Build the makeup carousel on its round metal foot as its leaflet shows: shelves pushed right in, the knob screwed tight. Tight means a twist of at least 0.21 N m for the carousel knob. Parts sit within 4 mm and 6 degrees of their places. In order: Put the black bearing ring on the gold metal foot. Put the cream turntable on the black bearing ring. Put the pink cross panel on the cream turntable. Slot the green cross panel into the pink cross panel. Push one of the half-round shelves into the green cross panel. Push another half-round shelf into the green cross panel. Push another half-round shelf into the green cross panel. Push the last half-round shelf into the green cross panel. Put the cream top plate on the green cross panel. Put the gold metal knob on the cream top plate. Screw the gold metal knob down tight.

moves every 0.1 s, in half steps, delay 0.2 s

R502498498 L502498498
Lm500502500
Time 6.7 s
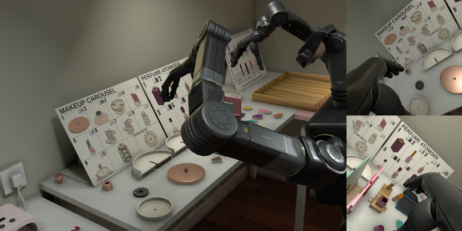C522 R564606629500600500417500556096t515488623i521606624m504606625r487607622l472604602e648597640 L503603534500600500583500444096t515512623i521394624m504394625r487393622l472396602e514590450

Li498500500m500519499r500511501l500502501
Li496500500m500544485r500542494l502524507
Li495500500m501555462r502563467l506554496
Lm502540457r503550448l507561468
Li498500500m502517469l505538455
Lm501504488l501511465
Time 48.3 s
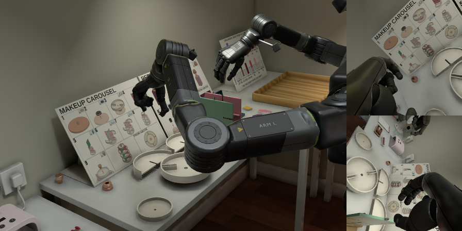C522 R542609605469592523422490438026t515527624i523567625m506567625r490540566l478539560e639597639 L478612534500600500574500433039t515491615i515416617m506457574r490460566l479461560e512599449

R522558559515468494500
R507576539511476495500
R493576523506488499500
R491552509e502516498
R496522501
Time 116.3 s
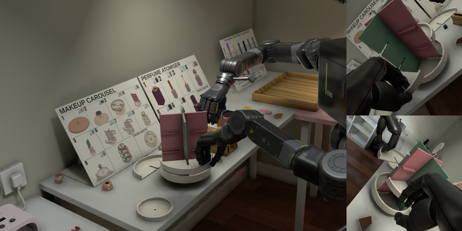C522 R529647596482596479444473422018t515531624i521563625m503563625r488564621l473566609e599607686 L521656534486598510570517431000t515460624i521443625m504446625r487445621l472447610e586622446

L501498504
L501498506
L501498508
L501498510
L502496518
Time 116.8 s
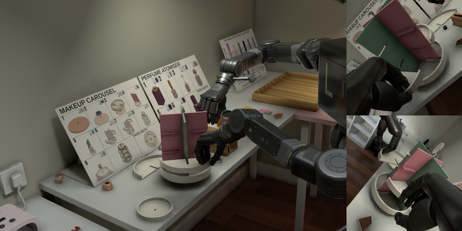C522 R529647596482596479444473422018t515531624i521563625m503563625r488564621l473566609e598607686 L520656536486598510570517431000t515460624i521443625m504446625r487445621l472447610e585622448

L500496528
L502496534
L500496532
L500496528e483498520
L501496522e486496516
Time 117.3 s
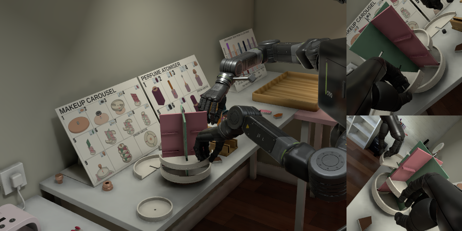C522 R529647596482596479444473422018t515531624i521563625m503563625r488564621l473566609e599607686 L520656543486598510570517431000t515460624i521443625m504446625r487445621l472447610e582623452

L500498516
L500500512
L500500512
L502498514
L502494516502500500500
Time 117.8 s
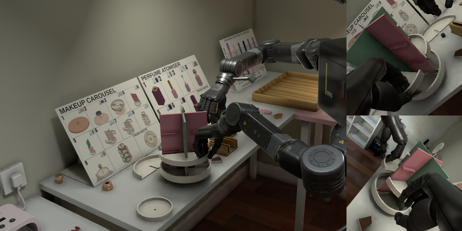C522 R529647596482596479444473422018t515531624i521563625m503563625r488564621l473566609e598607686 L520656547486598510570517431000t515460624i521443625m504446625r487445621l472447610e579623456

L502494518
L500496518504500501500
L500496518
L500496514502502502500
L500496512
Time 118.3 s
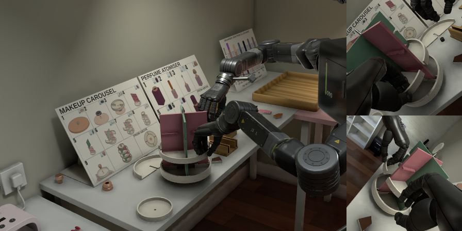C522 R529647596482596479444473422018t515531624i521563625m503563625r488564621l473566609e599607686 L519656552486598511570518431000t515460624i521443625m504446625r487445621l472447610e577624459

L501498508
L501500506
L501502504500502502500
L504504503501502504500
L504504501501500506500
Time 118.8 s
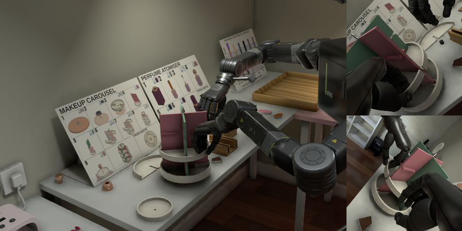C522 R529647596482596479444473422018t515531624i521563625m503563625r488564621l473566609e598607686 L519656554485598511569519430000t515460624i521443625m504446625r487445621l472447610e576624461

L504504499
L502502498498500500500
L500498498
L500494500497502496500
L500492500
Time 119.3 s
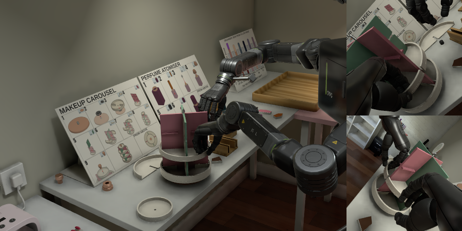C522 R529647596482596479444473422018t515531624i521563625m503563625r488564621l473566609e598607686 L519657555483598511568520430000t515460624i521443625m504446625r487445621l472447610e577625461

L499492504
L499494504500500498500
L501496504
L502496500500500500500
hold
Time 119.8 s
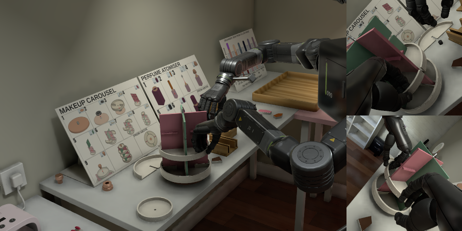C522 R529647596482596479444473422018t515531624i521563625m503563625r488564621l473566609e598607686 L519656556486599510569517429000t515460625i521443625m504446625r487446621l472447610e575624462

Lt500483494i500511496
hold
Lt500492497i500506498m500502499r500501500
Lt499500500i499500500m500501500r500501500
Lt499501500i499499500m500499500r500499500l500499500
Lt499501500i500498500m500498500r500498500l500498500
Lt500501500i500498500m500497500r500497500l500497500
Lt500502500i500497500m500497500r500497500l500496500
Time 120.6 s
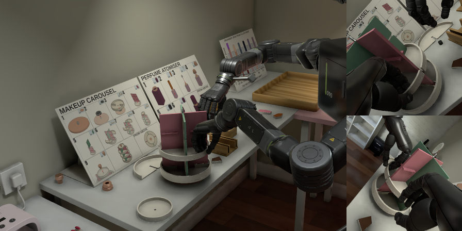C522 R529647596482596479444473422018t515531624i521563625m503563625r488564621l473566609e598607686 L519656556486598510568517429004t515462625i521441625m504445625r487445621l472446610e575624462

Lt500508499i500494500m500494500r500493500l500491500
Lt500507499i500496500
Li500498500m500496500l500493500
Li500501500
L502494498
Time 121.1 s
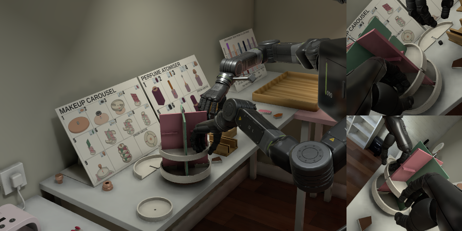C522 R529647596482596479444473422018t515531624i521563625m503563625r488564621l473566609e598607686 L519656556486598510568517429018t515469624i521436625m504438625r487437621l472436610e575624462

L504484497
L507472495
L511466491
L523468479
L542476459
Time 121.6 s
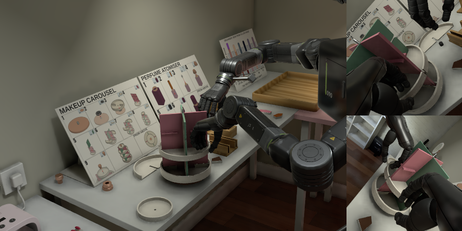C522 R529647596482596479444473422018t515531624i521563625m503563625r488564621l473566609e598607686 L520652555486598510568517429018t515470624i521437625m504437625r487437621l472434610e575622461

L556482443r501500500
L563486438e543486433
L549488450e535486448
L528492473
L509496491
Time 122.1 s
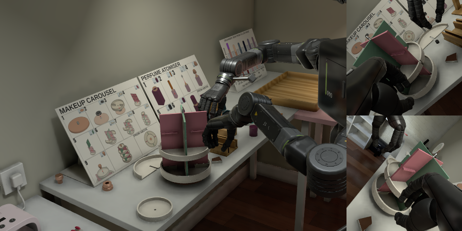C522 R529647596482596479444473422018t515531624i521563625m503563625r488564621l473566609e598607686 L531648543485598510568518429018t515470624i521437625m504437625r488437621l472434610e583619449

hold
hold
hold
hold
R484500532504486499500t500498500i500502500m501502500r500502500l500502500
R465504568506474497500
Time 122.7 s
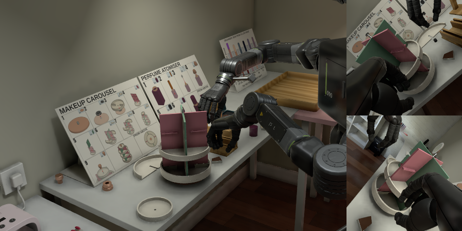C522 R529647596482596479444473422018t515531624i521563625m503563625r488564621l473566609e599607686 L532648543486598510568517429018t515470624i521437625m504437625r488437621l472434610e584619448

R449502594509464495500
R449502596507462495500
R449502594506460497500
R451502594506460497500e458510478
R452504592508460497500
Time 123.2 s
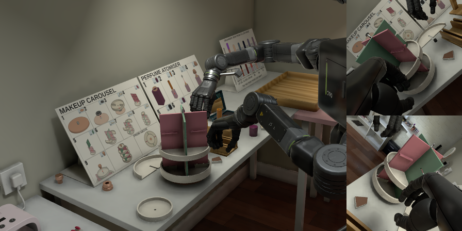C522 R520648614490598481462479410022t515529624i521565625m504565625r488566621l473568609e596608684 L532648543486598510568517429018t515470624i521437625m504437625r488437621l472434610e584619448

R452506592508460497500
R452516589508460497500
R457528585510462497500
R468554562510466497500
R483578536508474499500
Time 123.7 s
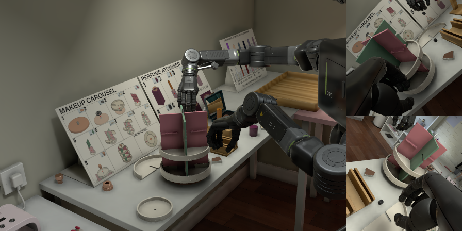C522 R508651636498599484494484402022t515529624i521565625m504565625r488566621l473568609e580611675 L532648543486598510568517429018t515470624i521437625m504437625r488437621l472434610e584619448

R494590511506482499500
R500584500
R503554496504496501500
hold
hold
